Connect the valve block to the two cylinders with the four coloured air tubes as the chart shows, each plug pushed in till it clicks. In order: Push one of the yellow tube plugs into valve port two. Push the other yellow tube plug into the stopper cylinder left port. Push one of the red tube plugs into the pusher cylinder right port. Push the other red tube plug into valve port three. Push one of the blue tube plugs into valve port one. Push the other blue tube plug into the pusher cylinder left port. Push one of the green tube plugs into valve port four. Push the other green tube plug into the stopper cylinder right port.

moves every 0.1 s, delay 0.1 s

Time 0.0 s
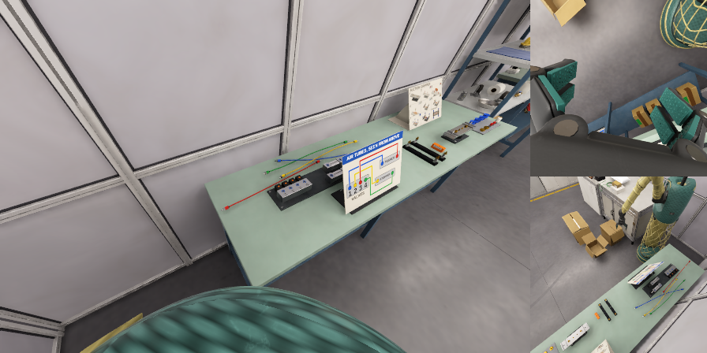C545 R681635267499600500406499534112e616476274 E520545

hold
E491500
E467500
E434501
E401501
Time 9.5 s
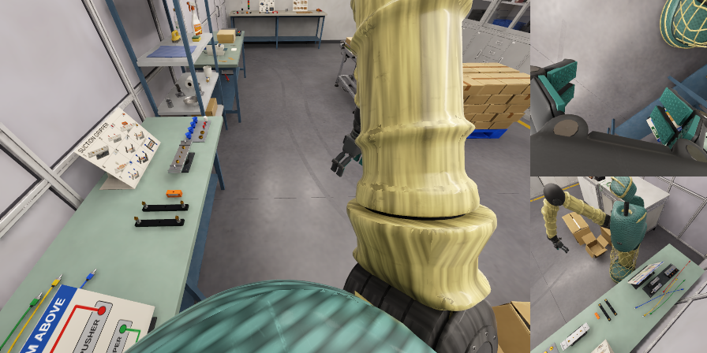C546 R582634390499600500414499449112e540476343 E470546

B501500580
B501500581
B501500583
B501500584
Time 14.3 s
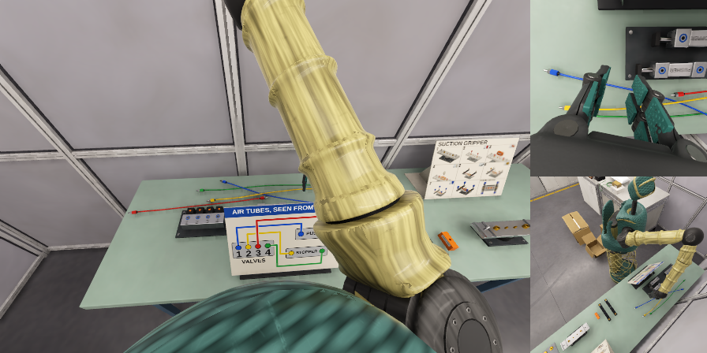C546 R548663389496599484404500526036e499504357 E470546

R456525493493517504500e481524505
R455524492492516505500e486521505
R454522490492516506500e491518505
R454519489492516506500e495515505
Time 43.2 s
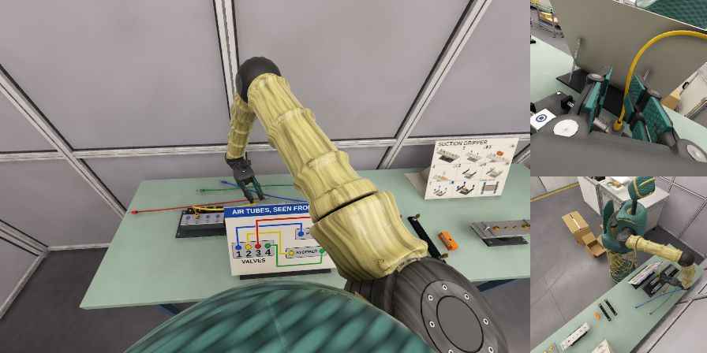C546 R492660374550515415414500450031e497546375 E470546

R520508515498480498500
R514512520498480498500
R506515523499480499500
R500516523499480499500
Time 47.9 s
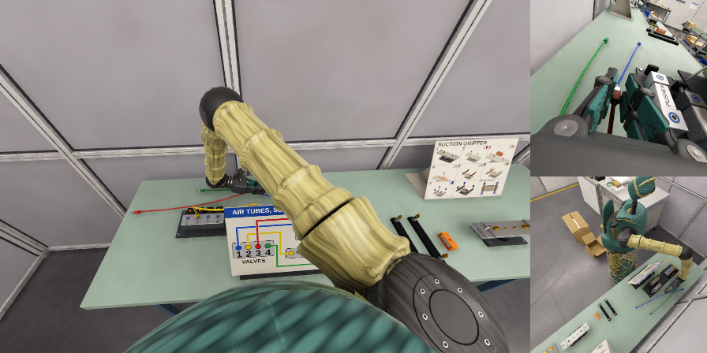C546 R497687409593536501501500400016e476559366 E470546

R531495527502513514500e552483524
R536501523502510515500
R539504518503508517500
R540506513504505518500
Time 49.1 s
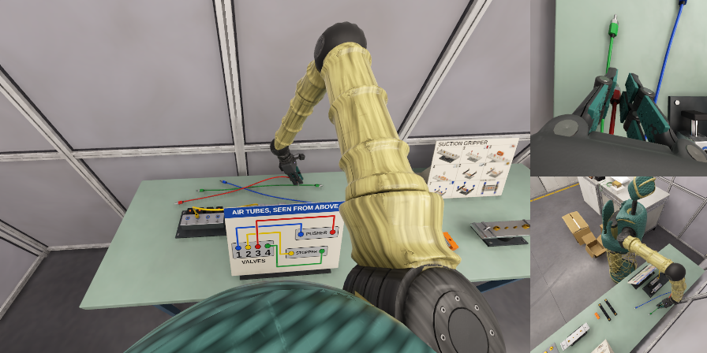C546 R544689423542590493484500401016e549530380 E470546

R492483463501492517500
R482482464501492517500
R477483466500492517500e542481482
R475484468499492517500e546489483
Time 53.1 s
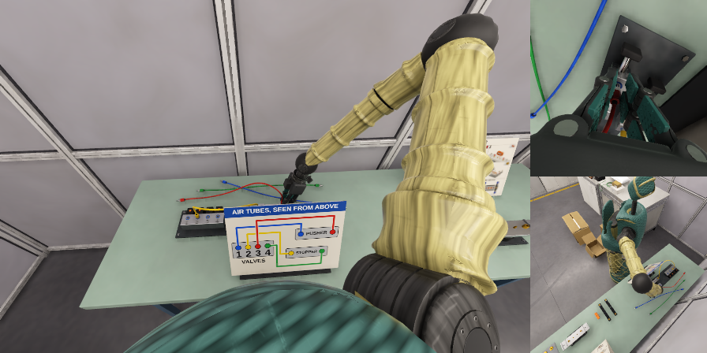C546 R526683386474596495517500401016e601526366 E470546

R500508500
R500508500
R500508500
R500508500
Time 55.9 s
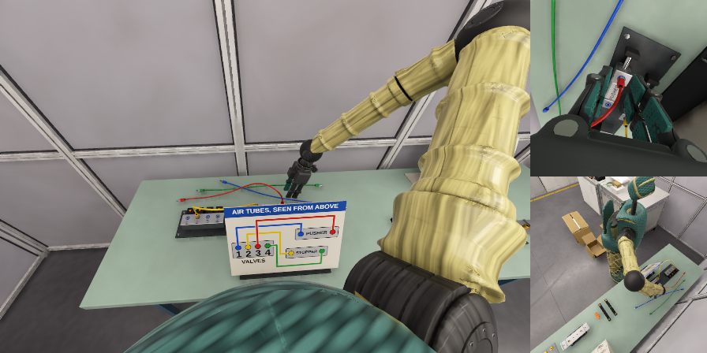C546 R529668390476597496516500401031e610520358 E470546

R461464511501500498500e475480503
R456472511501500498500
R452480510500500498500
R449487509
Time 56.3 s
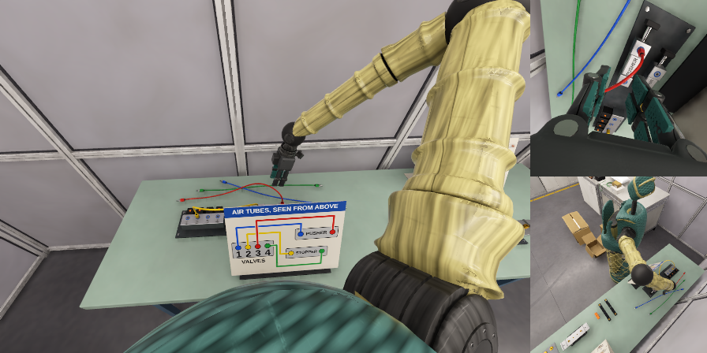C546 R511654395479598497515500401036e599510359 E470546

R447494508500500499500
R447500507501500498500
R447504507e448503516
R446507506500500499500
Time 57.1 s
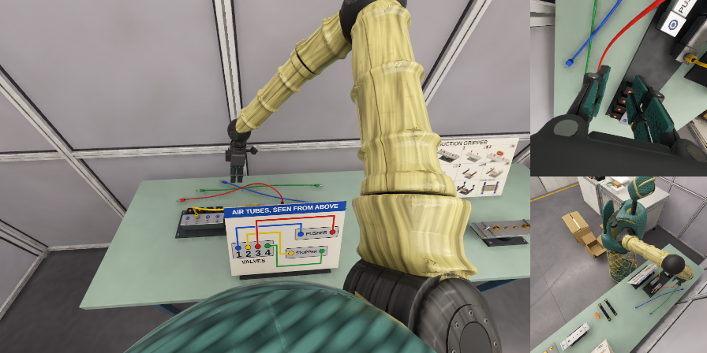C546 R465657400485599497517499401036e553511372 E470546

R449515503501500499500
R450516503501499499500
R450517504501499499500
R449517503501500499500
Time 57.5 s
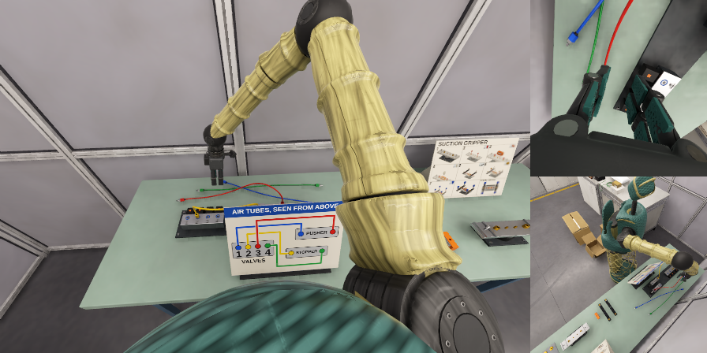C546 R443663402487599497517499402036e532518375 E470546

R450518502501500499500
R450518501501499499500e456526499
R451519501501499499500e458529498
R452522502501500499500e458531496
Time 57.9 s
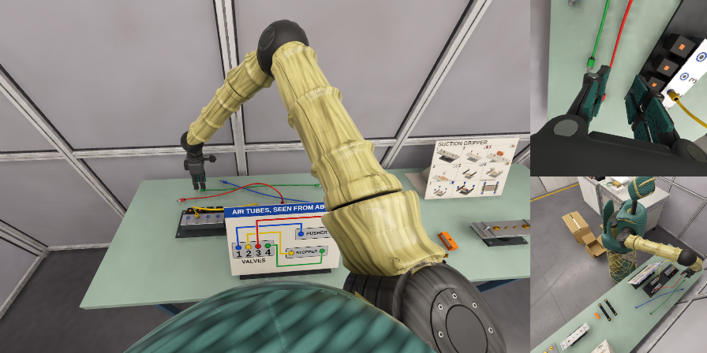C546 R421671402490599497518499402036e512529375 E470546

R454526501501500499500e458534494
R461529500502499499500e464534494
R472530500502499499500e469532494
R483526501e479524495
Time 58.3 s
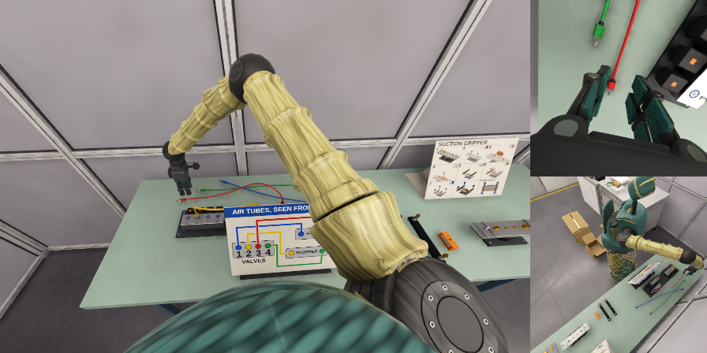C546 R403683402492600498519499402036e494545373 E470546

R493521501501500499500e488520498
R498513501e495511499
R499507500
R501501501
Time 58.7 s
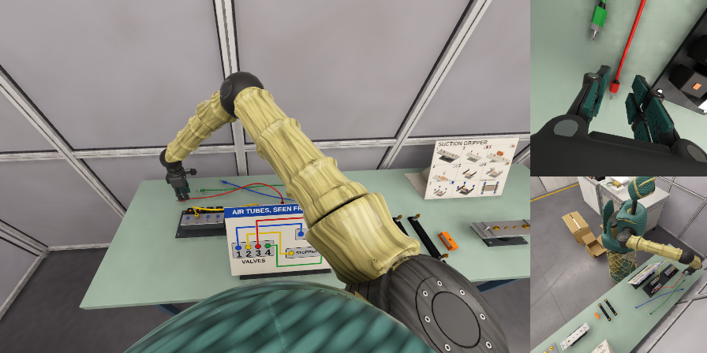C546 R399691402494600498519500402036e487554371 E470546

hold
R501499500
hold
R500501500
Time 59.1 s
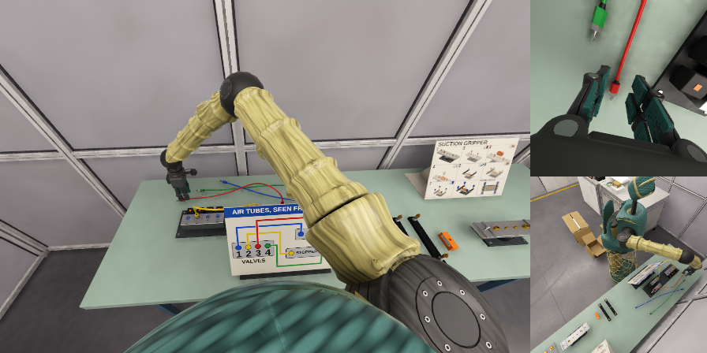C546 R399691402494600499519500402036e487554371 E470546

R500506501500499500500
R500513502500498500500
R500518501
R500519500
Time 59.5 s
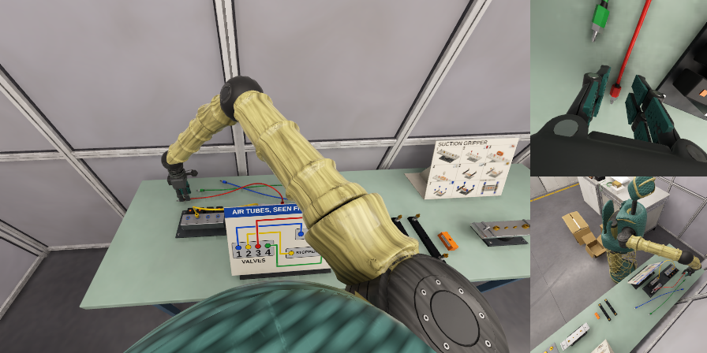C546 R399695403494600498521500402036e487556371 E470546

R499514500
R500509499
hold
hold
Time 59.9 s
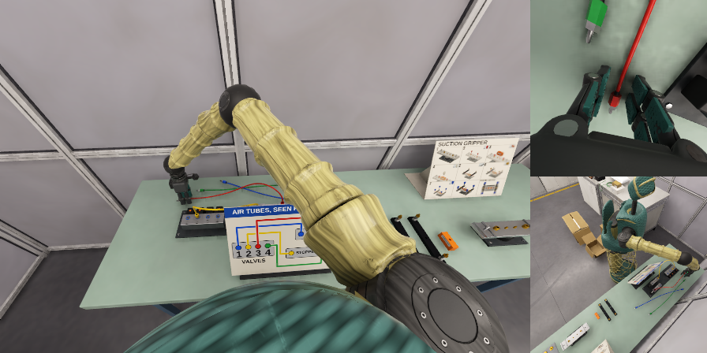C546 R399701403494600498521500402036e485561371 E470546

R500501500500500500464
hold
hold
hold
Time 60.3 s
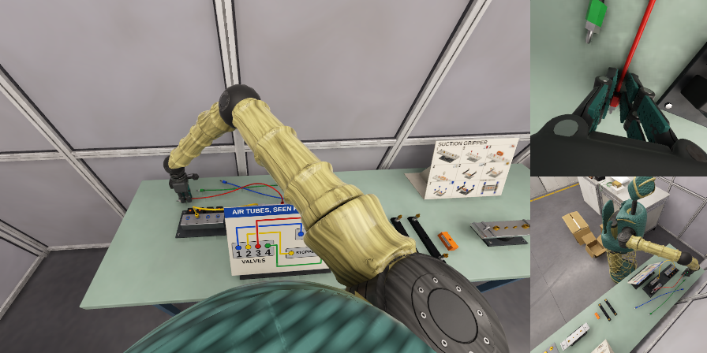C546 R399701403494600498521500402016e485561371 E470546

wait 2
R500500500
R500498500
R500494500501502499500
R501490500501505498500
R502486499501509495500
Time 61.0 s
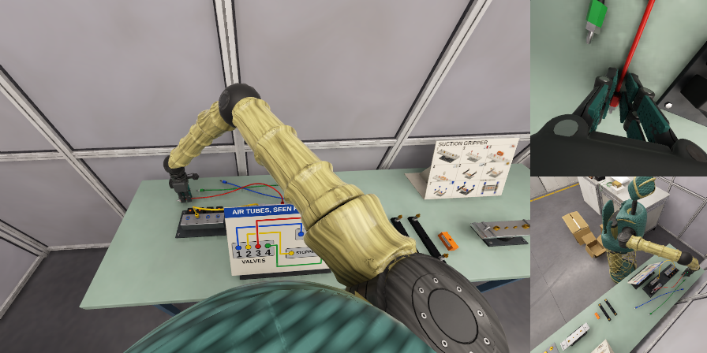C546 R399700403494600499519500402015e485560371 E470546

R503484498500514492500
R504483497500516491500
R506484497500517491500
R508484496500517490500
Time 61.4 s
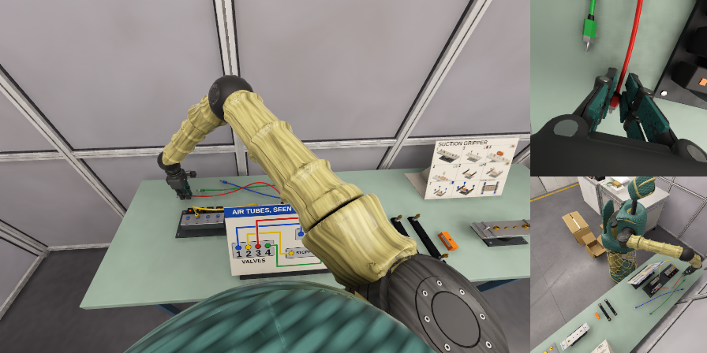C546 R401693402503600500501500400015e480554367 E470546

R509485495499517490500e492493493
R510487494498517490500
R512488495497517491500
R513489494496516491500
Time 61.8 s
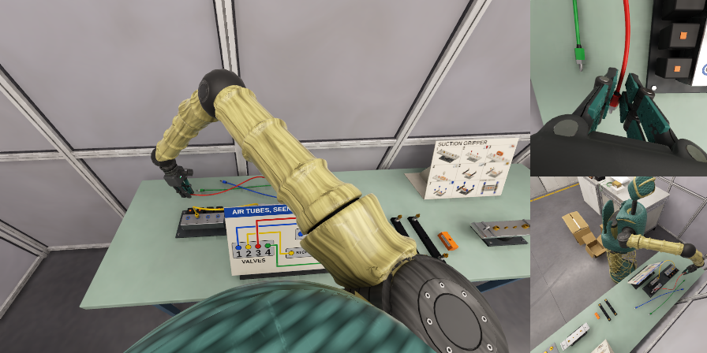C546 R405687400517598496475500403015e476550364 E470546

R514490493496516490500
R514491492495516490500
R514493492495516491500
R515494492494516491500
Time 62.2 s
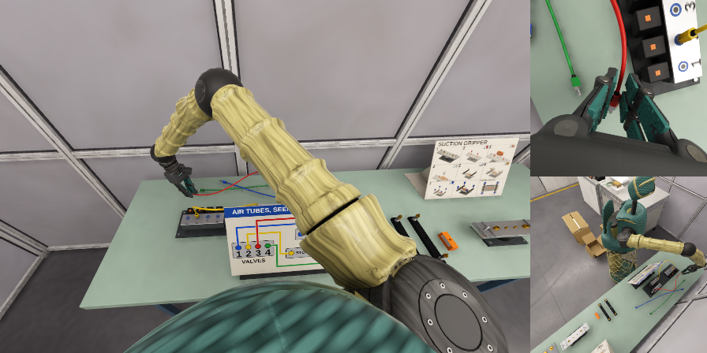C546 R411683397528595485452500412015e475549363 E470546

R515495492493516491500
R515495492492516491500
R514495491492516491500
R514495490491516492500
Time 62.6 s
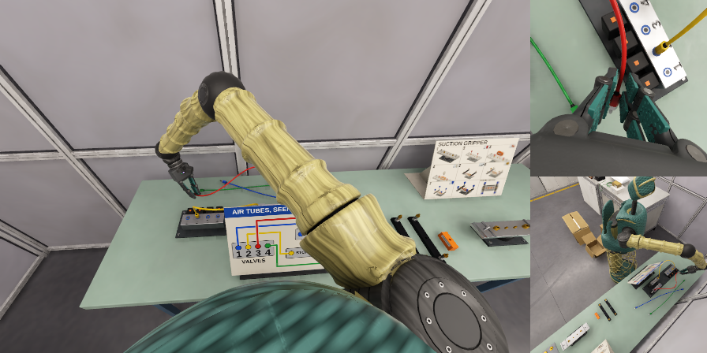C546 R417680394535588468433500426015e476552364 E470546

R515495490491515492500
R515494491490515493500
R513493491489515493500
R513492491488514494500e517513512
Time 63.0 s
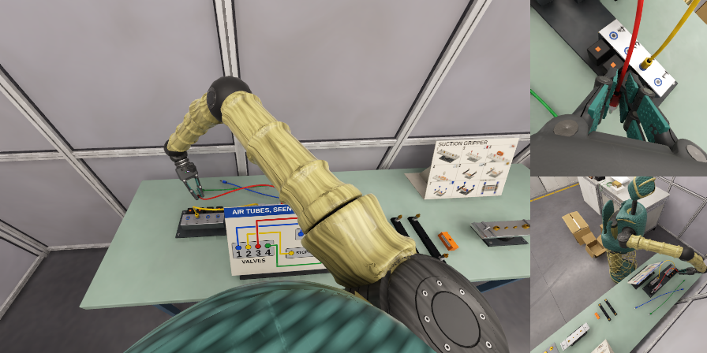C546 R424678390535579449417500444015e480555368 E470546

R513491491488514494500e518513513
R513490491487514494500
R512490491486513495500
R512492490486513496500
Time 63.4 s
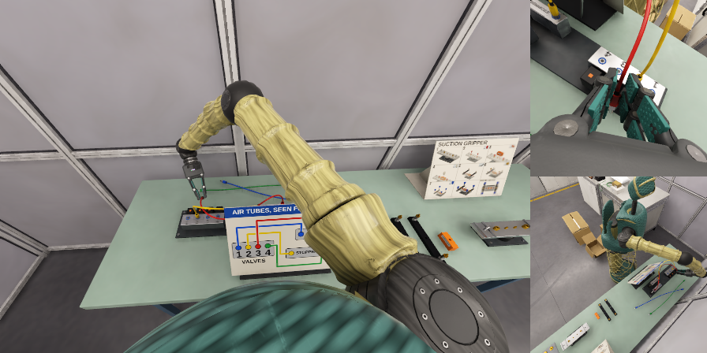C546 R429674386529565429407500463015e488560372 E470546

R511493489485513496500
R511493488485512497500
R511495487484511497500
R509498485484511498500
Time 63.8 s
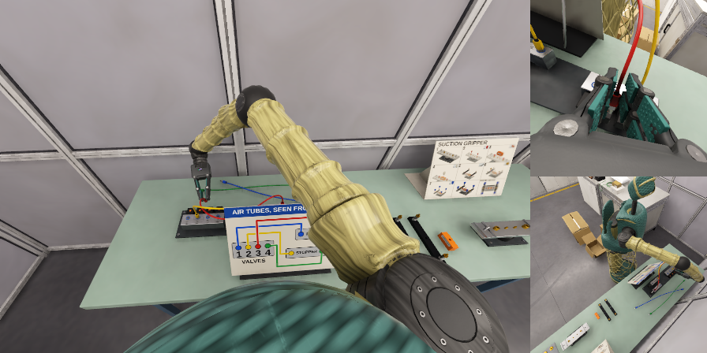C546 R434671381517546413402500480015e497564377 E470546

R507502484483511498500
R504504486483510499500
R502506488483510500500
R500506491485509500500
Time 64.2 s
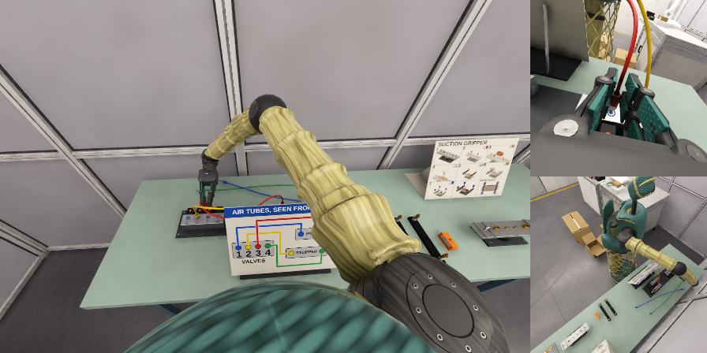C546 R437671375504523403400500496015e505573380 E470546

R500504493488507500500
R500502495492504501500
hold
hold
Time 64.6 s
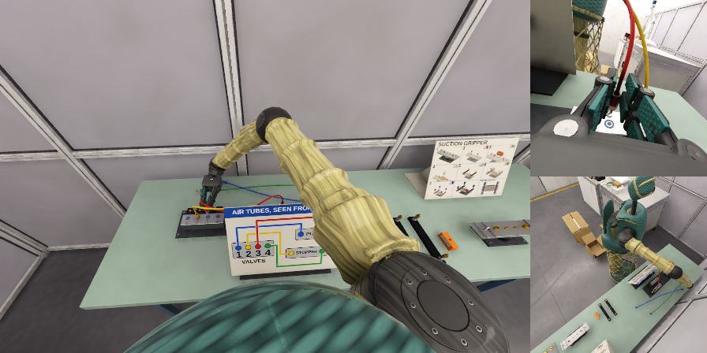C546 R438673372494505400400500506015e509582381 E470546

R499500500
hold
R500500500
hold
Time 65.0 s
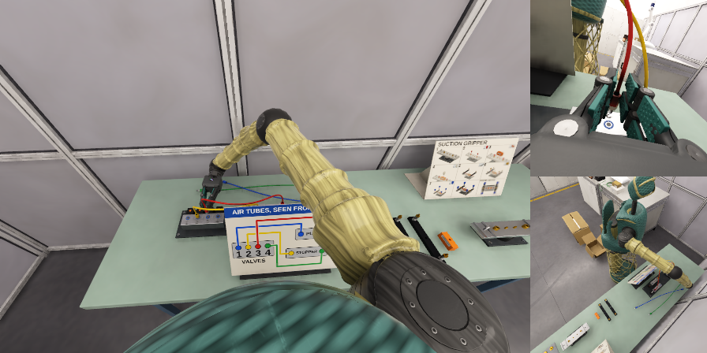C546 R438673372494505400400500506015e509583381 E470546

hold
hold
R497506499
R495513499500500499500
R496515499
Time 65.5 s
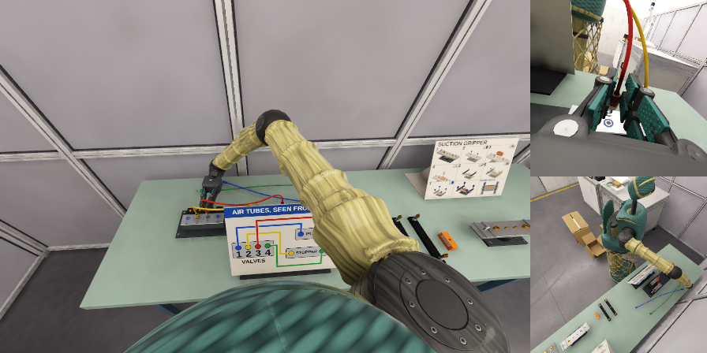C546 R437675372494505400400500506015e508584381 E470546

R498512499
R499508500
R500506499
R500505500
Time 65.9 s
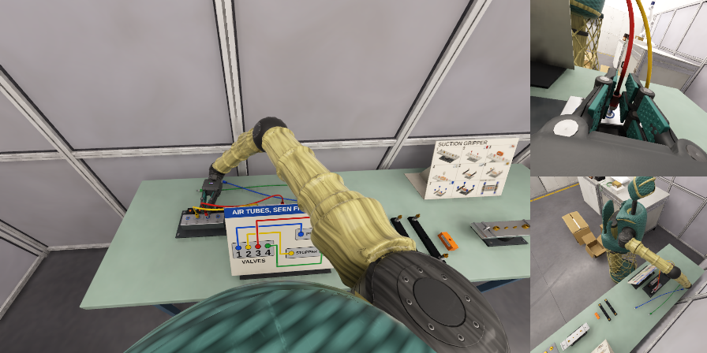C546 R436679372494505400400500506015e506589380 E470546

R500504500
hold
hold
hold
R500504499
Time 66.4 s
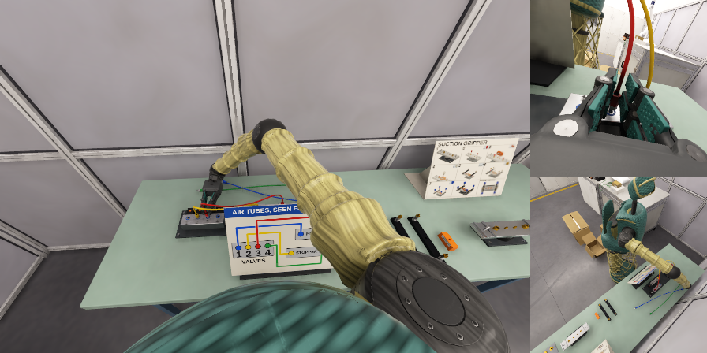C546 R436681372494505400400501506015e505590379 E470546

R500506500
R500508500
R499508499
R499509499
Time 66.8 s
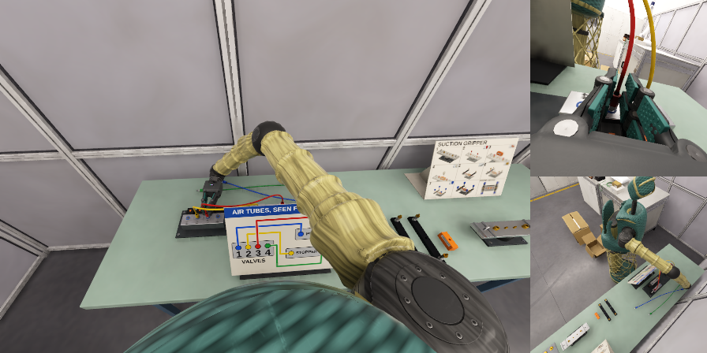C546 R436682373494504400400500506015e505592379 E470546

R500509499
R500507499
hold
hold
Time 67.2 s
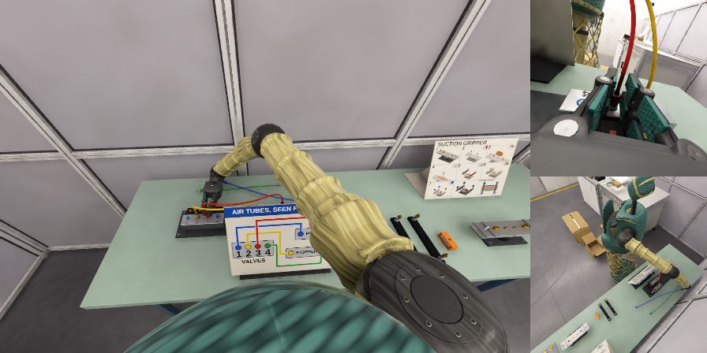C546 R436683373494503400400500506015e504594379 E470546

hold
hold
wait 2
R499503499
R499499499
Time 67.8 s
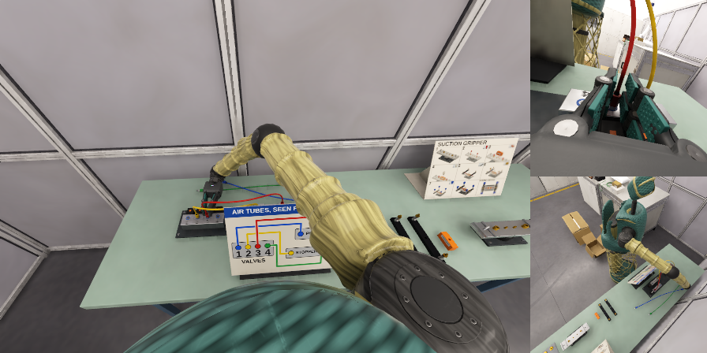C546 R436683373494503400400500506015e504594379 E470546

hold
hold
R500499499501500500515
hold
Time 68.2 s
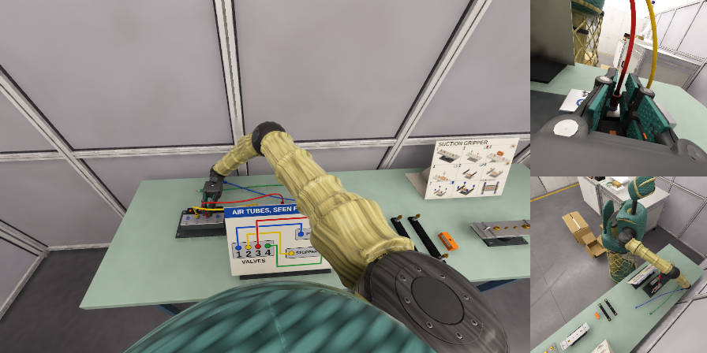C546 R436683372494505400400501506015e505593379 E470546

hold
hold
R500500500
R500500501501500500500
R500499502502500500500
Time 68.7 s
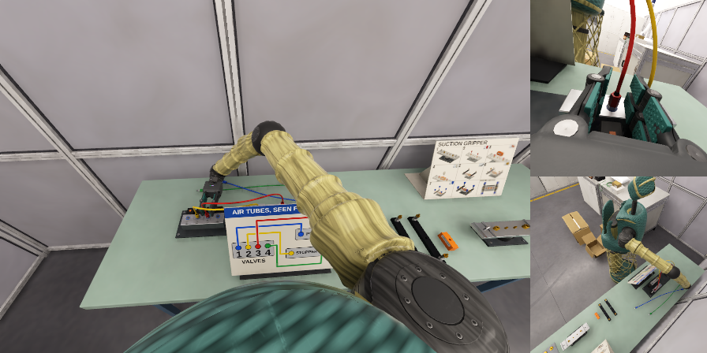C546 R436683372494505400400501506031e505592379 E470546

R500498505504500500500
R500497508507500500500
R501496511511500499500
R501496512513501499500
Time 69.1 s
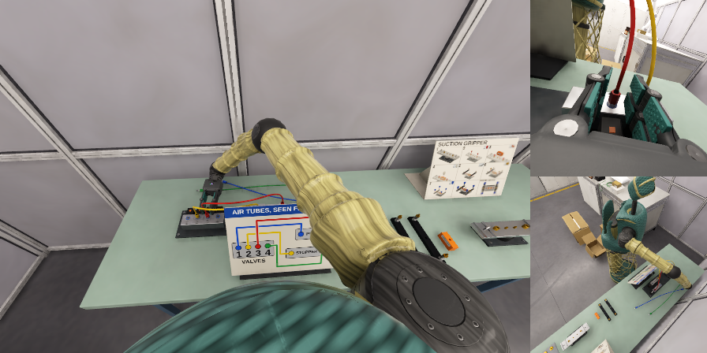C546 R436682375494511401400500506031e505589379 E470546

R501496509509504499500
R500496506503508499500e518490506
R500495506499514500500e528492508
R501494507498518501500e533490509
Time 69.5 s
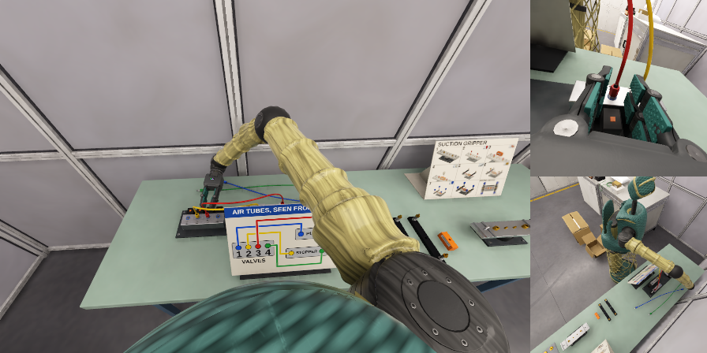C546 R436681379488524404401501513031e509581382 E470546

R502492508498519501500e535489509
R502490509498519501505e538489508
R504490512498520501500
R506489514498520501500
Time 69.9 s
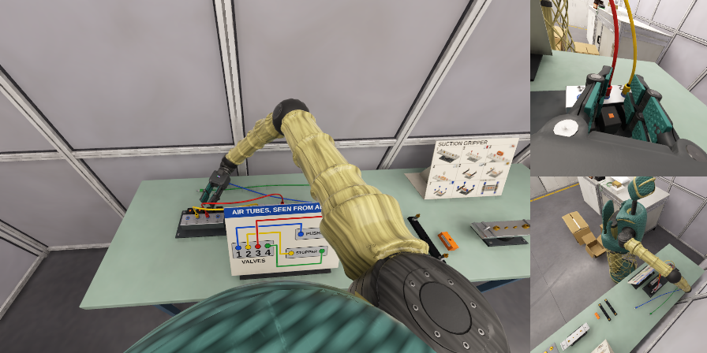C546 R437677382462520410408500539032e523576385 E470546

R508488516498520501500
R508486518499520501500
R508485521499520502500
R508486523499520502500
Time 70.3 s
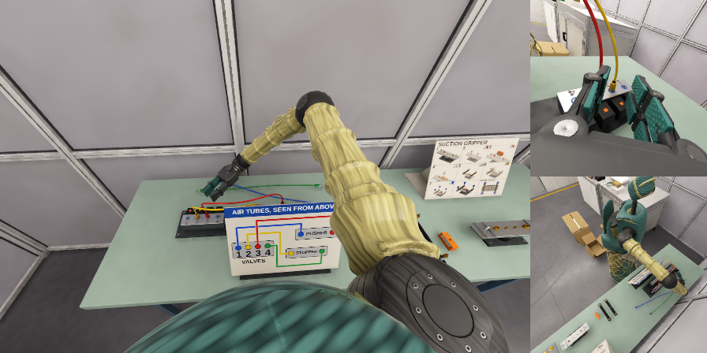C546 R440672389437518424423500564036e541571387 E470546

R508487525499520502500
R507489526499519501500
R506493527499519501500
R504495528499520502500
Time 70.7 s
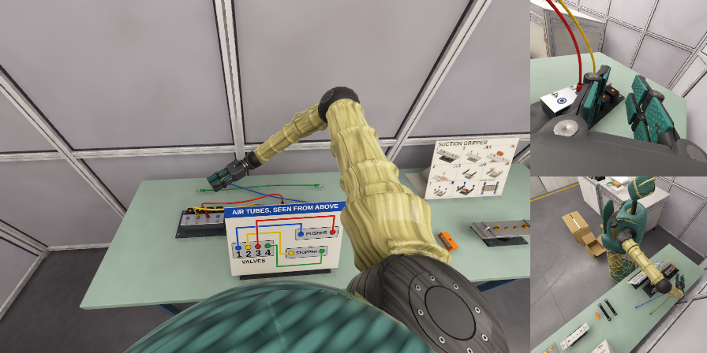C546 R443667400418515445445500583036e558569387 E470546

R504498528500520502500
R504502529500520501500
R504506528500520500500
R504510527500520500500
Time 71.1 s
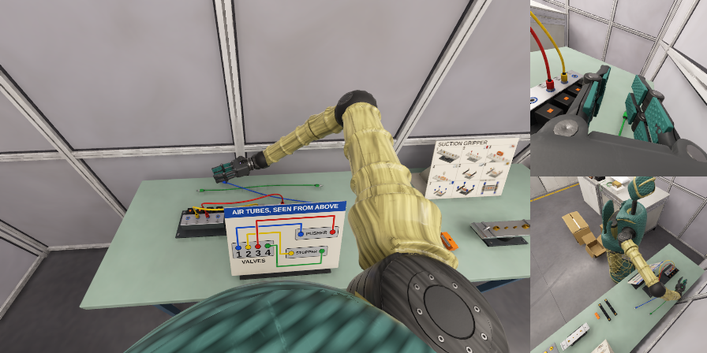C546 R445666412405513471471500596036e571572385 E470546

R504513525500520500500
R504517522500520500500
R504521520500520499500
R503524517500520497500
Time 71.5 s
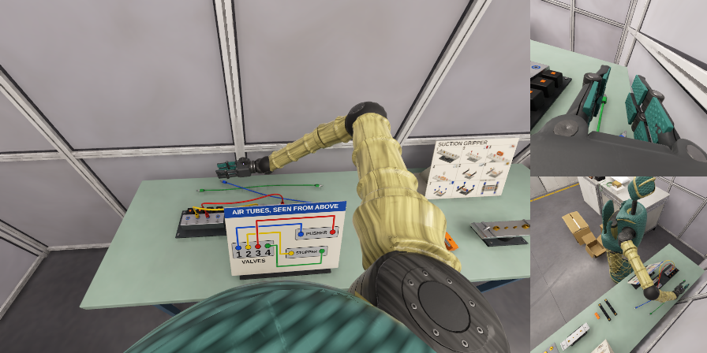C546 R447672425401513504504500600036e582583382 E470546

R500525513500519495500
R499526510499518494500
R498524506498514493500
R497521504498509493500
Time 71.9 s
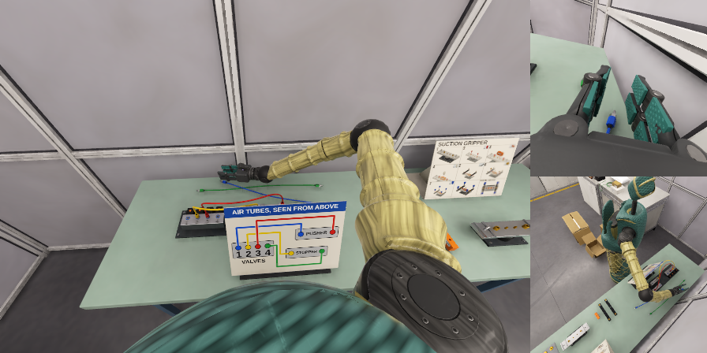C546 R447682431406519527528500596036e586593380 E470546

R497515502
R497511500
R498505500
hold
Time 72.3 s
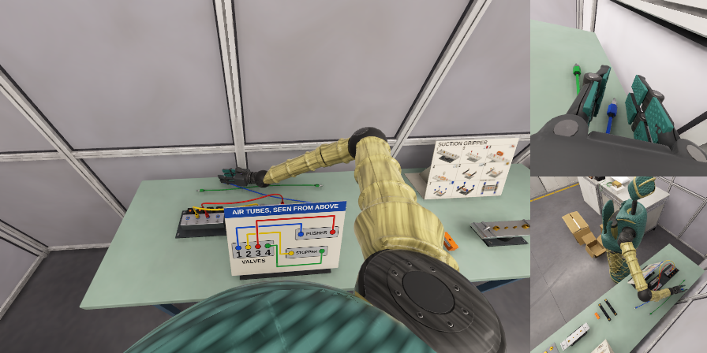C546 R446689432409525534535500594036e586598379 E470546

hold
R499500499
R499501500
R500506502500502499500
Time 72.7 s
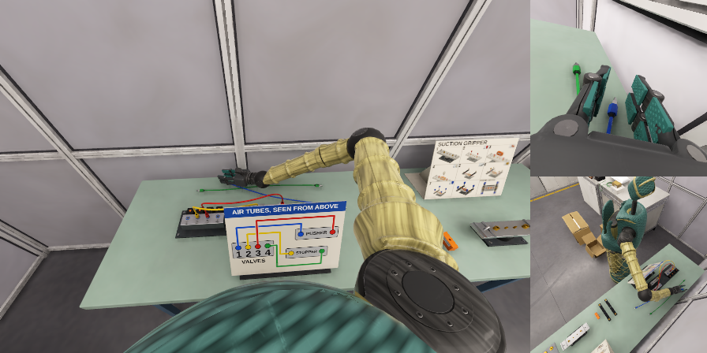C546 R446689432409525534535500594036e585598379 E470546

R501512503500503499500
R501516502500502500500
R500516501
R500513500
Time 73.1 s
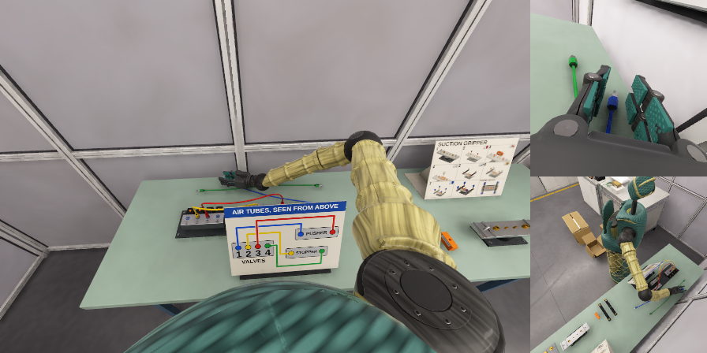C546 R446695433410526536538500593036e583601379 E470546

R500509499
R500505499
hold
hold
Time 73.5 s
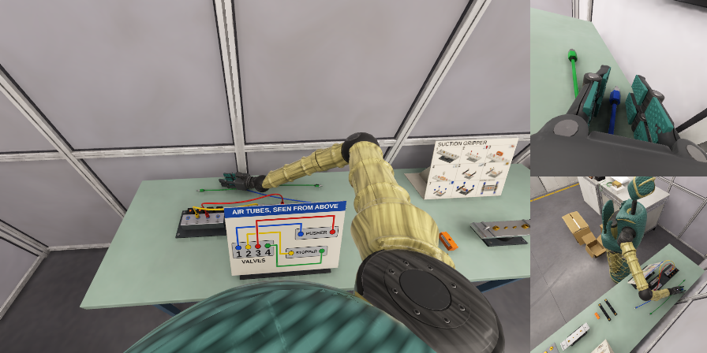C546 R446698433411527536538500593036e582603380 E470546

hold
R500502500500500499500
R499503501499500497500
R500502501499501498500
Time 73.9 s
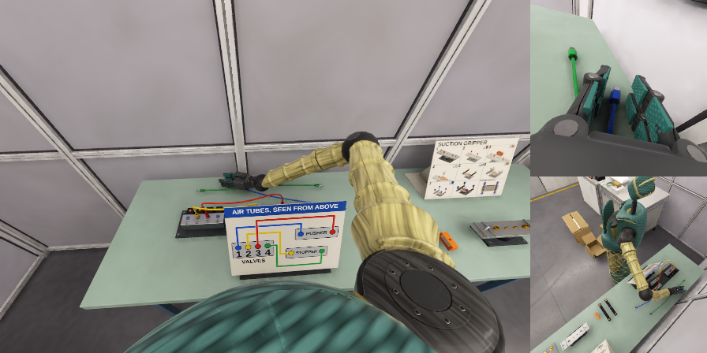C546 R446698433412530536538500593036e582602380 E470546

hold
hold
R500503500
R500502500500500500490
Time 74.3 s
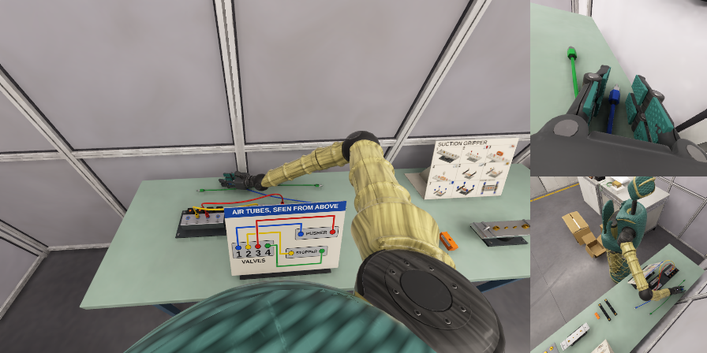C546 R446698433412531536538500592036e582602380 E470546

hold
R500501500
R500501499500500499490
R500501499500500499490
